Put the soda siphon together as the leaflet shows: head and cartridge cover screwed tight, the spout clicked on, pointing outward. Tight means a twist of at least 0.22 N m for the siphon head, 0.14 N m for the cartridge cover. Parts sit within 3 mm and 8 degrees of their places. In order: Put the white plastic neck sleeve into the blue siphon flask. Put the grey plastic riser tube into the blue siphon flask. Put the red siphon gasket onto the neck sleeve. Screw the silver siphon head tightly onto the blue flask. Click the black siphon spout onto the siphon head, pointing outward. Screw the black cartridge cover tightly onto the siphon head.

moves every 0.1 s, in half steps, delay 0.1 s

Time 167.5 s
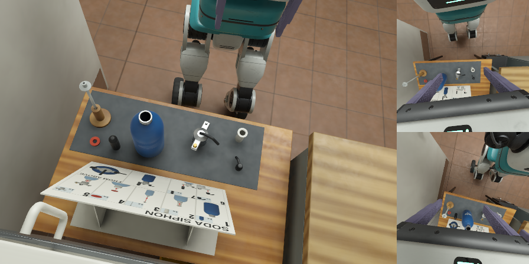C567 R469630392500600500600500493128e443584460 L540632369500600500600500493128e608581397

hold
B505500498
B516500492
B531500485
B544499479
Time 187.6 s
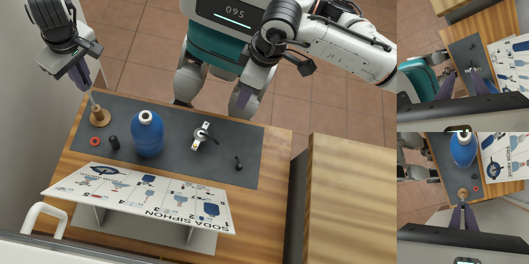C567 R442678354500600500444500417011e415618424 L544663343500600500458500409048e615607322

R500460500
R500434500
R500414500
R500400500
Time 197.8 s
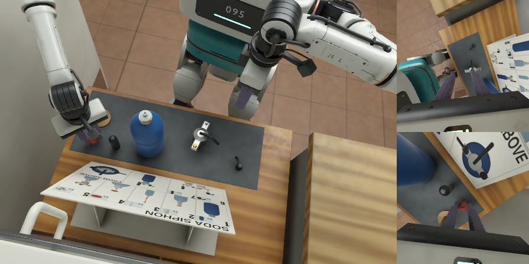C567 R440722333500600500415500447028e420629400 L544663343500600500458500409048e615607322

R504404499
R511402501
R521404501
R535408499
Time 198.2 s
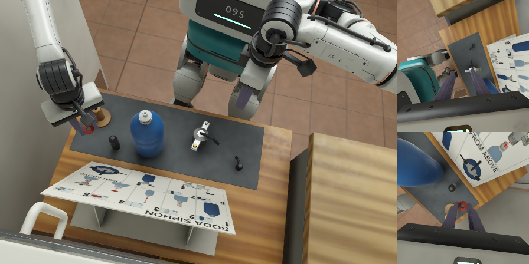C567 R441703333500600500415500447028e420620404 L544663343500600500458500409048e615607322

R549416499
R562424500
R572432500e530458482
R579438500e534456479
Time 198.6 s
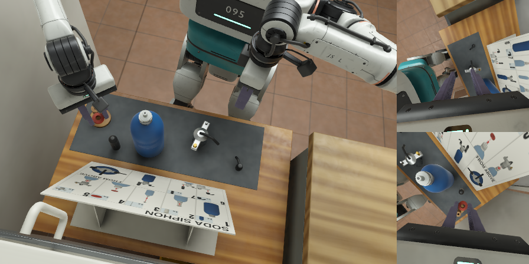C567 R454682333500600500415500447028e424612403 L544663343500600500458500409048e615607322

R581442501
R582444499
R581446499
R572464500
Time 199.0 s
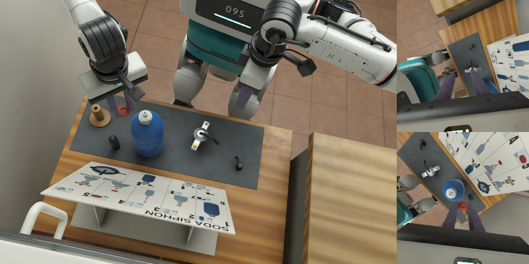C567 R472669333500600500415500447028e432603398 L544663343500600500458500409048e615607322

R558498499
R535520501
R515526500
R504520499
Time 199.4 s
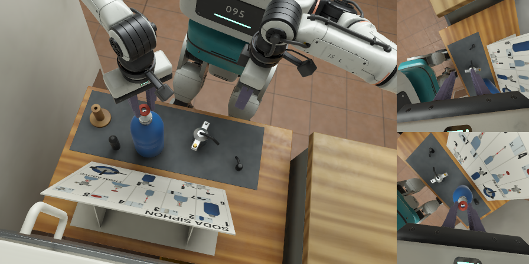C567 R483669333500600500415500447028e437600393 L544663343500600500458500409048e615607322

hold
hold
hold
hold
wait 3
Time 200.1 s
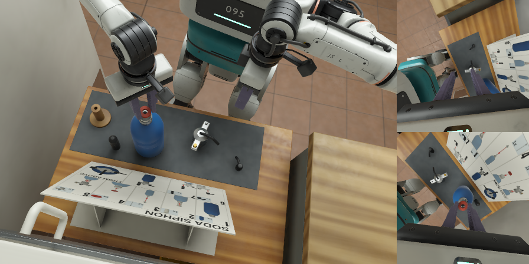C567 R483670333500600500415500447028e437601393 L544663343500600500458500409048e615607322

R499504502
R499506502
R498508501
R500510500e502498501
R500514500
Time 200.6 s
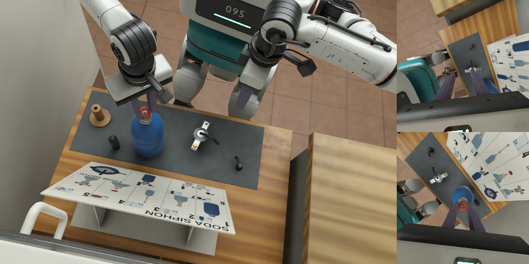C567 R483671333500600500415500447028e437602393 L544663343500600500458500409048e615607322

R500514500
R500514500
R498512501
hold
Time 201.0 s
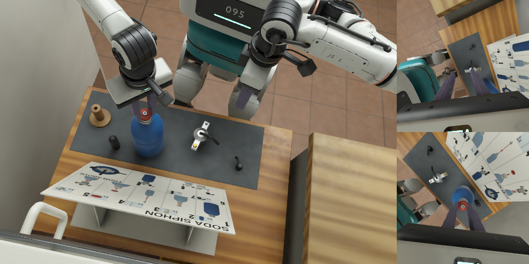C567 R483675333500600500415500447029e437602392 L544663343500600500458500409048e615607322

R500502500
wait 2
R500502500500500500540 L500500500500500500540
R500502500500500500540 L500500500500500500540
R500502500500500500540 L500500500500500500540
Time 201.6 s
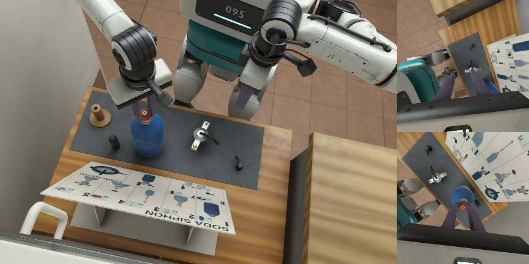C567 R482675333500600500415500447029e437602392 L544663343500600500458500409048e615607322

R500502500500500500540 L500500500500500500540
R500502500500500500540 L500500500500500500540
R500500500500500500540 L500500500500500500540
R500500500500500500540 L500500500500500500540
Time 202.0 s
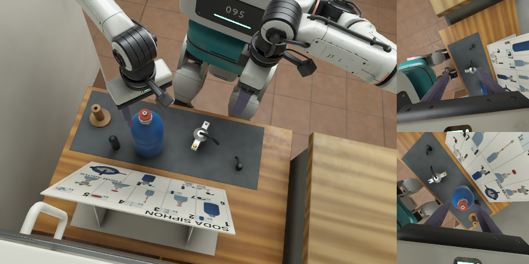C567 R482676333500600500415500447088e437602392 L544663343500600500458500409098e615607322

R500500500500500500530
hold
hold
R502490499499498496500 L498492499
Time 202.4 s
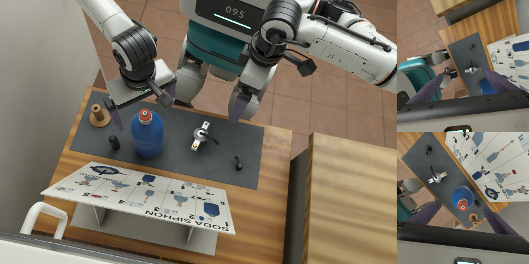C567 R482676333500600500415500447128e437602392 L544663343500600500458500409128e615607322

R504472499497494490500 L496478499
R498472501491484475500 L487494497e490490503
R488492503482472455500 L473536493
R477524506472462441500 L461572492
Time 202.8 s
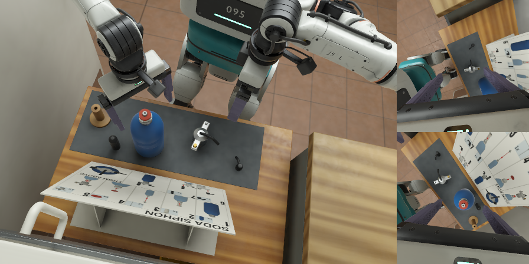C567 R483671333514599495421509439128e432604396 L542662342500600500458500409128e614606323

R467556509466458434500 L458588490
R464568512460462436500 L460588490e462532481
R464566512455466439500 L463584491e463528485
R464558512455470446500 L464580491
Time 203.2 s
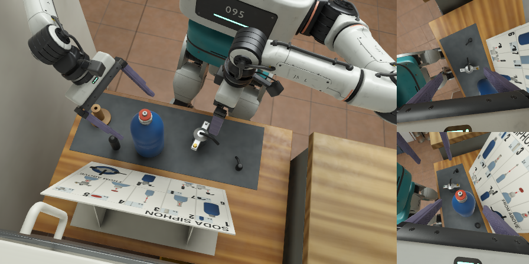C567 R475683335562577482451519415128e414630417 L533682340501600500458501409128e606612318

R463554510456478452500 L462582489
R467546509460484459500 L462582489
R477532506470490473500 L469572492
R486518504481494484500 L478558494
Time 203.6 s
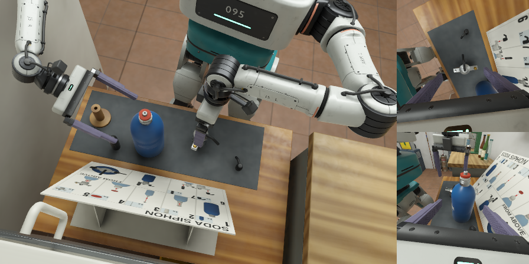C567 R467694337586543474469504405128e411647428 L525700338501600500458501409128e596621315

R496508501492496492500 L489540497e485514498
L496524499
L498510501
hold
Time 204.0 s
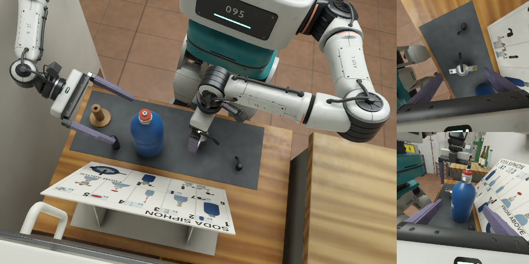C567 R466695338589537473471500404128e411650428 L522707337500600500458500409128e592625314

hold
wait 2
R512504497 L500512500
R525510493e500496494 L499526498
R538516488 L500532500
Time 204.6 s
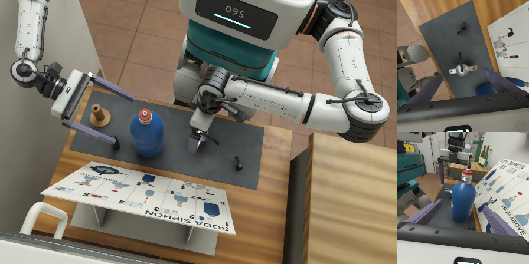C567 R467696337589537473471500404128e411650428 L522709337500600500458500409128e592626314

R545518484 L500532500
R550520487 L500532500
R548520487 L500530500
R546520486 L500526500
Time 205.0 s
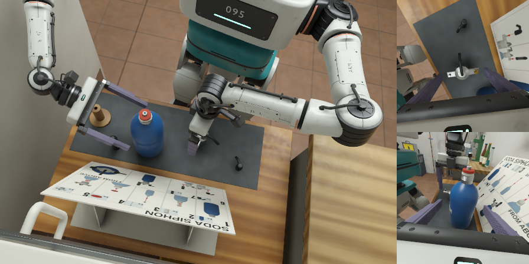C567 R477700334589537474472500404128e412652424 L522716337500600500458500409128e591630313

R542518487 L500520500
R532512489 L500512500
R521508494
R510504497
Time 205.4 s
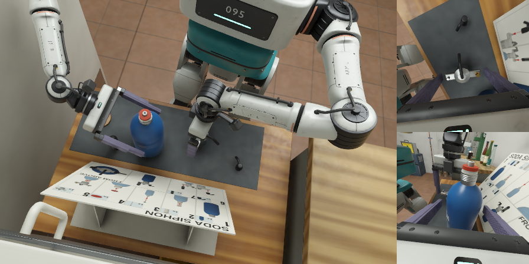C567 R486703332589537474472500404128e413654419 L522721337500600500458500409128e590632313

hold
hold
R500500500500500500460 L500498500500500500460
R500500500500500500460 L500498500500500500460
R500500500500500500460 L500500500500500500460
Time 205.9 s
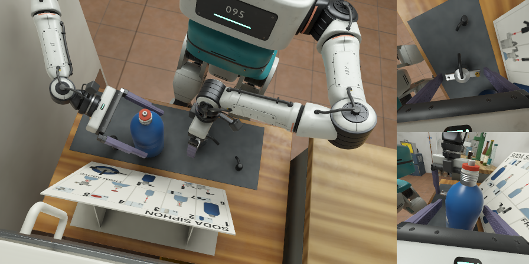C567 R488704331589537474471500404128e413654419 L522720337500600500458500409128e590632313

hold
R498500501500500500473
L500500500500500500460
L500498500500500500490
